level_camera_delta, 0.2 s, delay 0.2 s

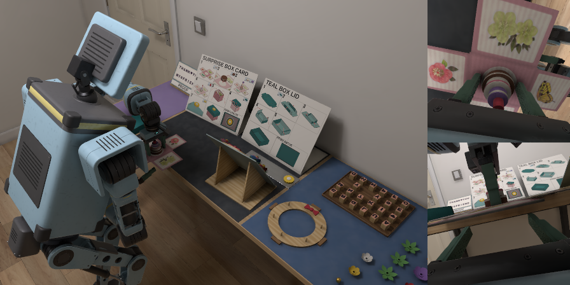R -344 1153 1322, 74 -23 63, 65 1 -76, 110. L -295 1101 1360, 0 100 0, -76 0 -65, 70. Base. Camera 1917, -2 62 79, 100 3 0

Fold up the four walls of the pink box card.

R509467509486501516500 L500506500500500500500 B500500500
